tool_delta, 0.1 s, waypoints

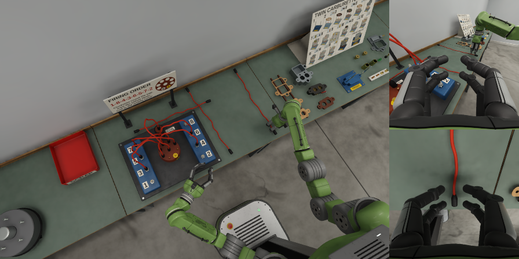R 512 1308 475, 0 100 0, 89 0 46, 33, tips 18 -25 146, 18 25 147, -18 26 146, -18 -24 147. L 86 1112 184, 54 18 82, 84 0 -55, 23, tips 19 19 147, 18 -19 147, -18 -20 146, -18 19 147. Base. Camera 1354, 3 95 32, 100 -3 0

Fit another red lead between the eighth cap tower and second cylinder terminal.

R502500531500501502487t500506500i500493500m500495500r500508500 L500500501500501500501t500500500i500500500m500499500r500500500 B500500500
